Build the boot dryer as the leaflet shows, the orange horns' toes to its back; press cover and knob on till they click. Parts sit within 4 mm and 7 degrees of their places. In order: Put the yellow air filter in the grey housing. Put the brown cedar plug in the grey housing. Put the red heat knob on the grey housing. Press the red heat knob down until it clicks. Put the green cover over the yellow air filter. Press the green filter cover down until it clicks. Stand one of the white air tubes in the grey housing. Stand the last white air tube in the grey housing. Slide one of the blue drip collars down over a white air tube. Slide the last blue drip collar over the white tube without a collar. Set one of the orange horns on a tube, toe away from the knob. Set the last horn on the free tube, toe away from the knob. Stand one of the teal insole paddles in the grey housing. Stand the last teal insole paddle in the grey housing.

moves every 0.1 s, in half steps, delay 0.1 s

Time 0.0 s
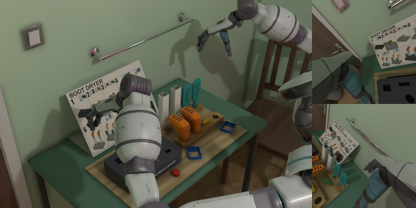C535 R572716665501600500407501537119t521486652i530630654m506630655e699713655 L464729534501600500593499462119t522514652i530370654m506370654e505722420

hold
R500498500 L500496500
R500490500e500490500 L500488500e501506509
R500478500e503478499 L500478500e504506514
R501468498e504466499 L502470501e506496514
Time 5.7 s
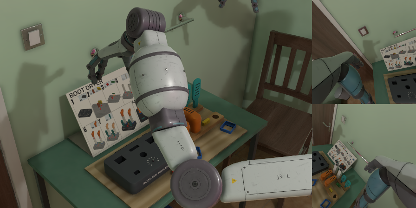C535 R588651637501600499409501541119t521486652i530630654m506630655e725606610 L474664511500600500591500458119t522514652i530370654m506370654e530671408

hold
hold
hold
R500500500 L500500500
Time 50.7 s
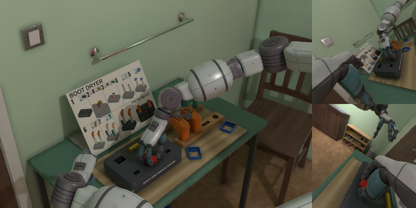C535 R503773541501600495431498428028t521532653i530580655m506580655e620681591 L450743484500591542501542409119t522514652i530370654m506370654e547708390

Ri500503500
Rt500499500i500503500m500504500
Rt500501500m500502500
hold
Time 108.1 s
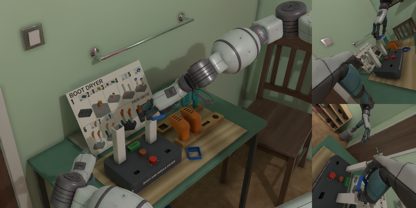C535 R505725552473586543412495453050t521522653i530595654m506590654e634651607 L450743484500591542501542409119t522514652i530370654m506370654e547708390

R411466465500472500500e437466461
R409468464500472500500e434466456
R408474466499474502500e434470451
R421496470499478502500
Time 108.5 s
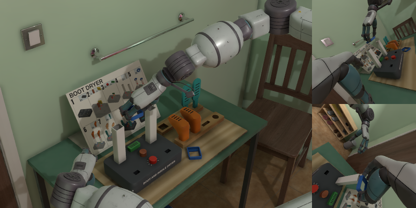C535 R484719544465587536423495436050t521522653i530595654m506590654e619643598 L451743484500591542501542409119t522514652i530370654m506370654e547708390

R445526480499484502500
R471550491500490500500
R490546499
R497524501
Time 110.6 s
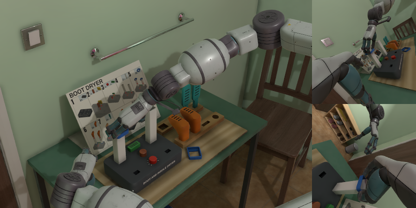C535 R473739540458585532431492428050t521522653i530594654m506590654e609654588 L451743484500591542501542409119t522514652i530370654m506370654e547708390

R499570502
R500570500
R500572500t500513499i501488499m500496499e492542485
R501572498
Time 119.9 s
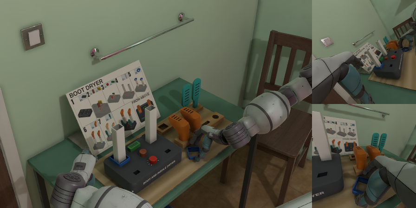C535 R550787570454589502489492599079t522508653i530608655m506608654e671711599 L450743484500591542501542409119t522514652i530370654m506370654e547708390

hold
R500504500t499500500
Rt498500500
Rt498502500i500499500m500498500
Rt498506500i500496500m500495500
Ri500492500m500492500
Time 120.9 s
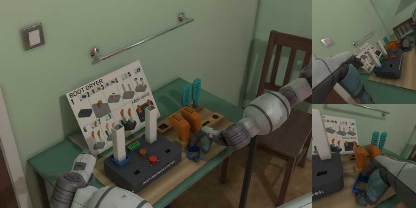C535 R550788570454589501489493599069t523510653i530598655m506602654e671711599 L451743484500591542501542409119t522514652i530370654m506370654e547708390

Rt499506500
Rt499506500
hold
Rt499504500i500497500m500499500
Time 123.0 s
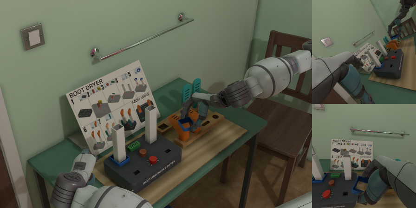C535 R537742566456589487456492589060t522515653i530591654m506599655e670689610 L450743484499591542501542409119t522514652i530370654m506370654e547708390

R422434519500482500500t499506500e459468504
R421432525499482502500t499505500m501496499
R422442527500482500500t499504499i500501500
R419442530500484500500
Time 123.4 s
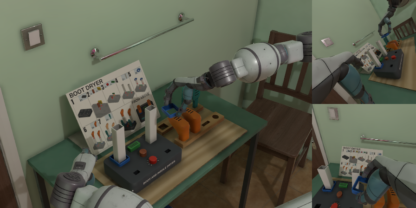C535 R521727569459589480443492582059t522515654i530590655m505599655e661682611 L450743484500591542501542409119t522514652i530370654m506370654e547708390

R421452531499484502500t499503500e456472494
R439494526499482502500
R460534519499482502500t500505500
R482546511499488502500t500508499i500498499m500495499
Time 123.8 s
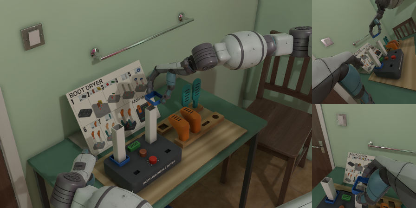C535 R504719575462589475433492574060t522514653i530591655m506598655e651676610 L450743484500591542501542409119t522514652i530370654m506370654e547708390

R496536505t500509499i500497499m500494499
R502520501i500498500
R501510498500500500500t500507500m500495499
R500502500
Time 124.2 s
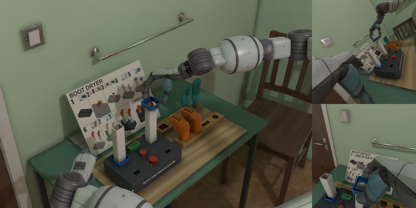C535 R502726576463589472429492570059t522515653i530590654m506599655e651680609 L450743484500591542501542409119t522514652i530370654m506370654e547708390

Rt500505500i500499500
Ri500501500m500496499
Rt500504500
Rt499503500
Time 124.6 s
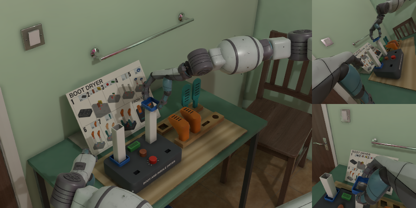C535 R502726576463589472429492570059t523515653i530590654m506599655e651680609 L450743484500591542501542409119t522514652i530370654m506370654e547708390

hold
Rt500506500i500499500m500495500
R500504500499498504500t500508499i500498499m500494499
R499508502496496507500
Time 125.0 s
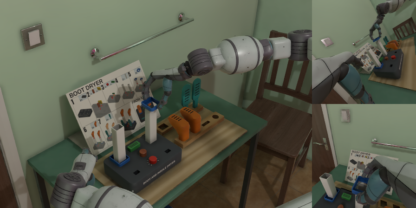C535 R502726576463589472429492570059t523515654i530591654m505598655e651680609 L450743484500591542501542409119t522514652i530370654m506370654e547708390

R501510504495496509500i500499500m501495499
R501512504495496509500t499506500
R499514502
R498516499t499505500i499500500
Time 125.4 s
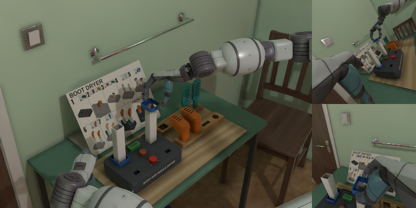C535 R502729577458585468427490568059t523515653i530590654m506598655e654682609 L451743484500591542501542409119t522514652i530370654m506370654e547708390

R499522497499500502500t499505500i500501500m500496499e501506498
R501532498t499504500
R502546501
R500562500t500505500i500499500m500495499
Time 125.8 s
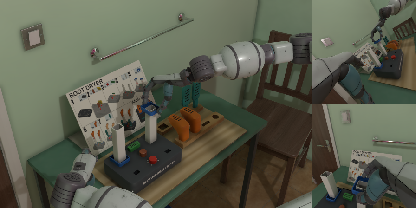C535 R502733576458585468427489568059t523515653i530591654m506599655e654684609 L450743484500591542501542409119t522514652i530370654m506370654e547708390

R500574500t500507499i500498500m500494499
R500578500t500508499e499532485
R500580500m500495499e497530484
R500578500t500506500e495532482
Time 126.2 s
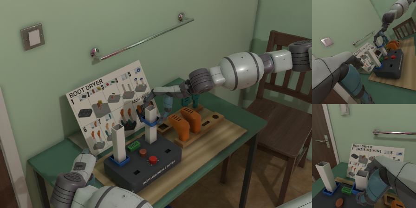C535 R502748576458585468427490568059t523515653i530590654m505598655e654691606 L450743484500591542501542409119t522514652i530370654m506370654e547708390

R502578501t499505500i499500500e495536482
R500566500t499504500i500501500m501496500
R500552500t499504500
R500536500t499503500
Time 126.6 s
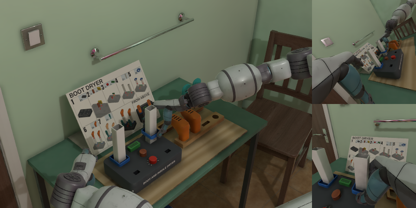C535 R502765576458585468427490568059t523515653i529590654m505598655e653698602 L451743484500591542501542409119t522514652i530370654m506370654e547708390

R500528500m500496499
R501524498t500505500
R501514498t500506500i500499500m500495499
Rt500507500i500498500
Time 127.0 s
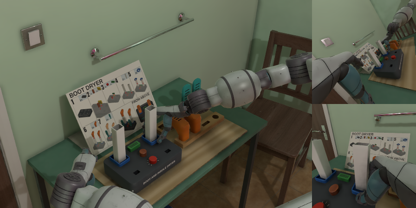C535 R502772576458585468427489568060t523515653i530591654m506598655e653702599 L450743484500591542501542409119t522514652i530370654m506370654e547708390

R499502502
hold
Rt499505499i500500499m500496499
Rt498504500i500501500
hold
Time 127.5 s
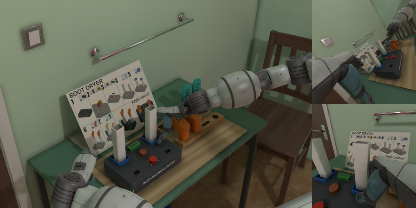C535 R502772576458585468427490568059t524515653i530590654m506598655e653702599 L451743484500591542501542409119t522514652i530370654m506370654e547708390

Rt498505500m500495499
Rt499505500i500499500m500496500
Rt500502500m500499500
Rt500499500i500501500m500501500
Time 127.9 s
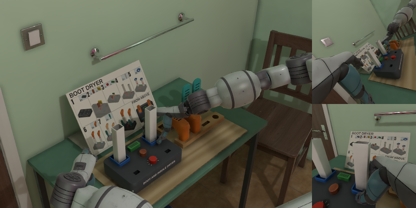C535 R502772576458585468427490568059t524515654i530591654m505598655e653702599 L451743484500591542501542409119t522514652i530370654m506370654e547708390

hold
Rt500498500i500502500m500501500
Ri500502500
Rt499496500i500503500m500503500
Rt498493500i500508500m500505500
Rt497493499i500510500
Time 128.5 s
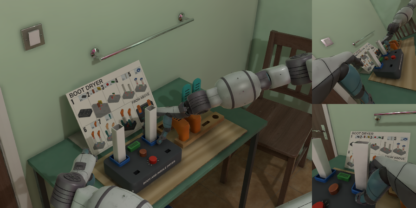C535 R502772576458585468427490568063t524513654i530594655m505601655e653702599 L450743484500591542501542409119t522514652i530370654m506370654e547708390

Rt497494499i500508500m501502500
Rt496496499
hold
Rt496498500i500501500
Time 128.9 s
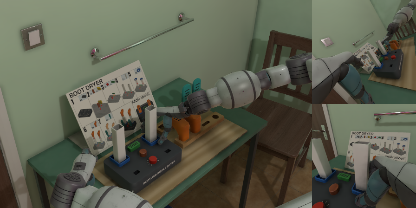C535 R502772576458585467427490568076t523508653i530604655m506605655e653702599 L450743484500591542501542409119t522514652i530370654m506370654e547708390

Rt496498500
R500500500
R502488501t496499500
R501472503
R499446502t500502500e501468517
R499424497t502504500
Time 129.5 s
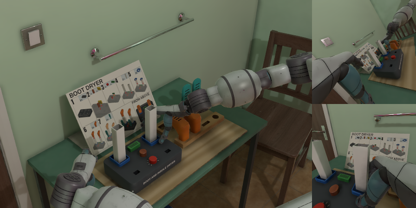C535 R502769576458585468427489568077t519507653i530604655m506605655e654701600 L450743484500591542501542409119t522514652i530370654m506370654e547708390

R501406498t502504500
R503402499t502503500
R500394500e500446525
R499392502e498442525
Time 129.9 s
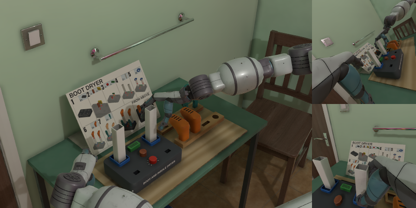C535 R502750576457585468427489568073t521510653i530604655m506605655e655692605 L451743484500591542501542409119t522514652i530370654m506370654e547708390

R499398502503494499500
R500408500505488497500
R498420499507478498500
R498432499511470497500
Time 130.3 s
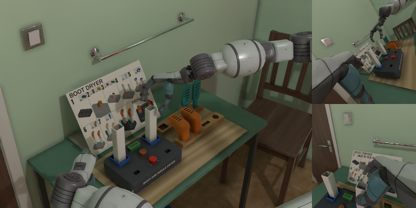C535 R502728577459586468425488565073t521511653i530604655m506605655e655681610 L450743484500591542501542409119t522514652i530370654m506370654e547708390

R503448505513466498500
R508460509511464497500e506448514
R517478514511464497500
R524492518513466498500
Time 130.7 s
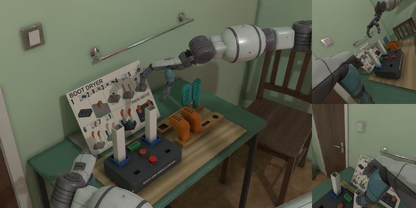C535 R503716577469589467411485543073t521511653i530604655m506605655e655670613 L450743484500591542501542409119t522514652i530370654m506370654e547708390

R531514521514466496500
R534526524514466496500
R538536525511466497500
R541538528511466497500
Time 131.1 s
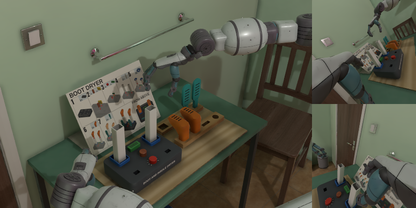C535 R510718581479593470403483517073t521511653i530604655m506605655e659665615 L451743484500591542501542409119t522514652i530370654m506370654e547708390

R541540528513464498500
R542538526513464498500
R542540526514466496500
R540540526514466496500
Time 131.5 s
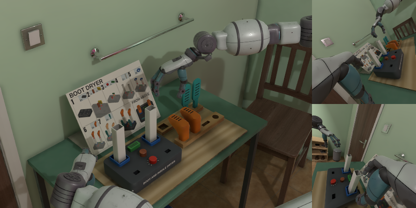C535 R519726587487596474402484490073t521511653i530604655m506605655e663668615 L450743484500591542501542409119t522514652i530370654m506370654e547708390

R538540525514466496500
R536544520514464496500
R526546517514464496500e489510496
R519552512514466496500e481512494
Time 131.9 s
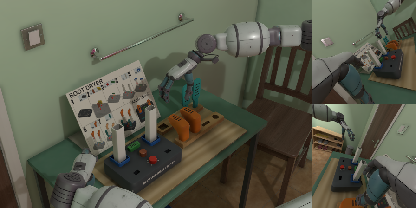C535 R528735593495598482408488463073t521511653i530604655m506605655e665672615 L450743484500591542501542409119t522514652i530370654m506370654e547708390

R512554508514466496500e474518489
R508556502514466496500e467520485
R503554499511470497500e465518484
R501548498509476497500
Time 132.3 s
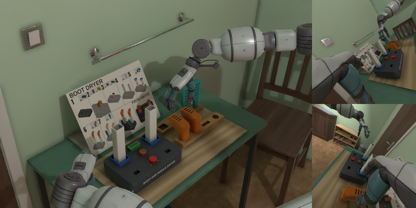C535 R532746595500600492421495440073t521511653i530604655m506605655e660675613 L450742484499591542501542409119t522514652i530370654m506370654e547708390

R500536500507482498500
R498524499504490499500
R500512500503496499500
R500504500
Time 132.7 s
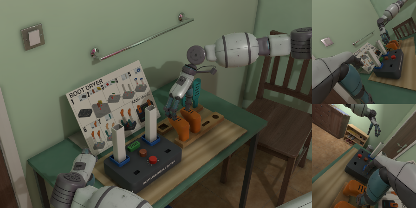C535 R532755595502600497430499429073t521511653i530604655m506605655e654679610 L450743484500591542501542409119t522514652i530370654m506370654e547708390

R500500500
hold
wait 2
Rt500504500i500496500m500496499
Rt500508500i500495500m500495499
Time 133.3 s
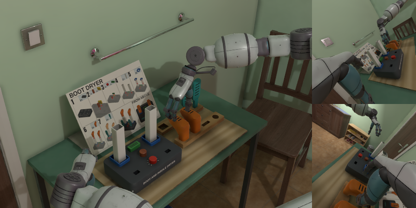C535 R532755595503600497430500428073t521511653i530604655m506605655e654679610 L450743484500591542501542409119t522514652i530370654m506370654e547708390

Rt500505500i500495500m500495500
Rt500504500i500495500m500495500
Rt500504500i500495500m500495500
Ri500496500m500496500
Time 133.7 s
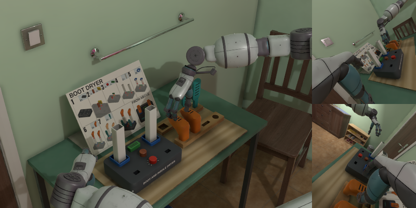C535 R532755595502600497430500429059t521518653i530597655m506598654e654679610 L450743484500591542501542409119t522514652i530370654m506370654e547708390

Rt500499500i500499500m499500500
Rt500503500i500497500m500499500
Rt500501500i500499500m500499500
Rt500502500i500498500m500499500
R503502497t500507499i500496499m500497499
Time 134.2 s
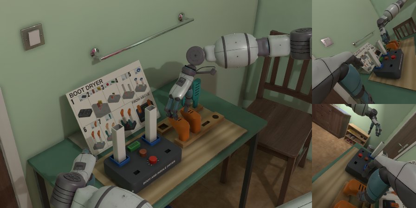C535 R532755595502600497430500429053t521521653i530593655m506595654e654679610 L450743484500591542501542409119t522514652i530370654m506370654e547708390

R507502492t500501500i500501500m500499500
R512508489499500497500
R513516487497500497500m500501501
R509528490
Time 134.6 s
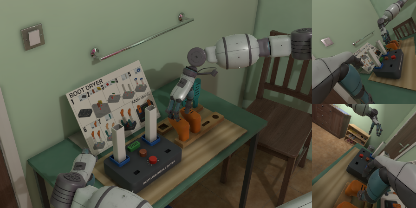C535 R534756593504600497430500429050t521523653i530594655m506594654e655679610 L450743484500591542501542409119t522514652i530370654m506370654e547708390

R506536496
R503538499
R500534500
R498528499
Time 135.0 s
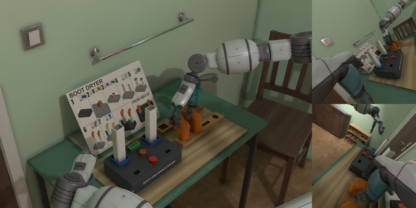C535 R535764592504600496430500429051t521522653i530594655m506594655e655682609 L450743484500591542501542409119t522514652i530370654m506370654e547708390

R500522500
R500512500e494498498
R500504500
hold
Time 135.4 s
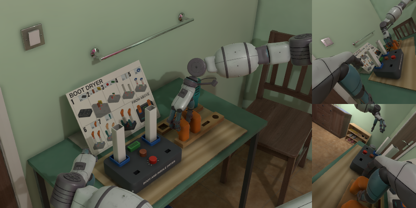C535 R535768592504600496430500429051t521522653i530594655m506594655e654684608 L450743484500591542501542409119t522514652i530370654m506370654e547708390

hold
R500502500
hold
hold
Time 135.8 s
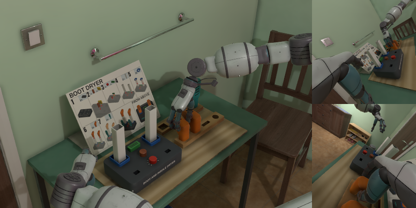C535 R535768592504600496430500429051t521522653i530594655m506594655e654684608 L450743484500591542501542409119t522514652i530370654m506370654e547708390

Rt500504500i500497500m500496500
Rt500505500i500495500m500495500
Rt500505500i500495500m500495500
Rt500504500i500495500m500495500
Ri500498499m500498499
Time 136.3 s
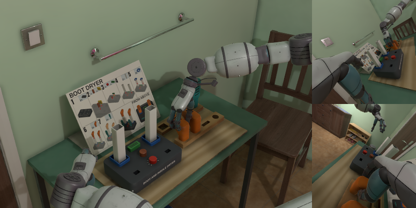C535 R535768592504600496430500429044t521525653i530590655m506590655e654684608 L450743484500591542501542409119t522514652i530370654m506370654e547708390

Rt501513497i500493498m500496498
Rt502523494i500487497m500493497
Rt502526494i500485497m500492498
R500492500t502525494i499484497m500491498
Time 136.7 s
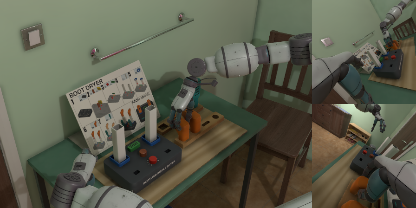C535 R535768592504600496430500429041t522527653i530589654m506589654e654684608 L450743484500591542501542409119t522514652i530370654m506370654e547708390

R500478500
R500460500m500490497
R500446500
R501430498
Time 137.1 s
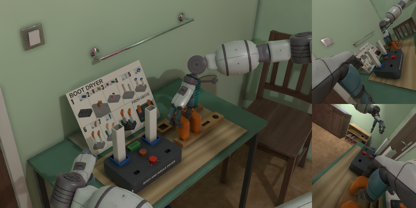C535 R535763592504600496430500429040t522528653i529589654m505589655e655682609 L450743484500591542501542409119t522514652i530370654m506370654e547708390

R499414497e506460514
R494400494e503454516
R490396484e498456512
R486402472e489462507
